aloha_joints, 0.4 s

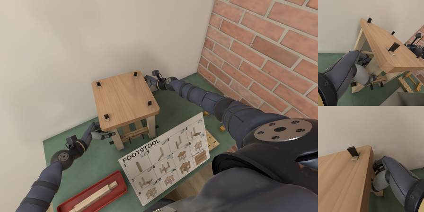R joints 37 35 -43 55 104 -21 6, 702 -264 212, 29 76 -58, 93 -36 -1, 31, tips 13 24 124, 20 68 125, 3 71 125, -13 69 122, -28 67 109. L joints 23 23 -48 80 91 -24 10, 528 -34 213, -15 -89 -43, -99 16 0, 30, tips 13 -23 124, 22 -68 126, 4 -69 125, -12 -69 122, -28 -64 109. Torso joints 869. Base. Head -32 52. Camera 120 -41 833, 52 -32 -79, -53 -85 0
[0.402, 0.405, -0.837, 1.400, 1.594, -0.414, 0.171, 0.31, 0.013, -0.023, 0.124, 0.022, -0.068, 0.126, 0.004, -0.069, 0.125, -0.012, -0.069, 0.122, -0.028, -0.064, 0.109, 0.639, 0.614, -0.752, 0.957, 1.822, -0.359, 0.112, 0.32, 0.013, 0.024, 0.124, 0.020, 0.068, 0.125, 0.003, 0.071, 0.125, -0.013, 0.069, 0.122, -0.028, 0.067, 0.109, 0.869, 0.000, 0.000, 0.000, -0.555, 0.907]

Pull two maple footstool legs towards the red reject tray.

[0.399, 0.440, -0.852, 1.468, 1.541, -0.399, 0.256, 0.16, 0.020, -0.058, 0.111, 0.021, -0.048, 0.119, 0.004, -0.057, 0.122, -0.012, -0.064, 0.121, -0.028, -0.064, 0.109, 0.630, 0.681, -0.798, 1.062, 1.776, -0.323, 0.232, 0.17, 0.019, 0.056, 0.113, 0.020, 0.049, 0.119, 0.004, 0.062, 0.122, -0.012, 0.063, 0.120, -0.028, 0.067, 0.109, 0.870, 0.000, 0.000, 0.000, -0.555, 0.907]
